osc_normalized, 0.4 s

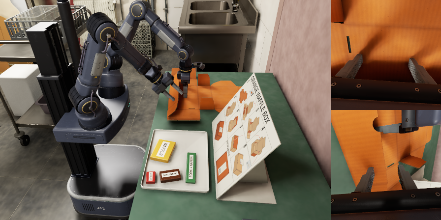R 456 -17 64, 69 1 -72, 72 0 69, 48. L 497 115 15, 1 0 -100, 1 -100 0, 95. Base. Camera 546 -1113 744, -11 81 -57, 99 11 -4

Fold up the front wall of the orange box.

[-0.040, -0.017, 0.085, -0.011, 0.071, 0.027, 0.13, -0.001, 0.000, -0.019, 0.000, 0.000, 0.000, -0.72, 0.000, 0.000, 0.000]
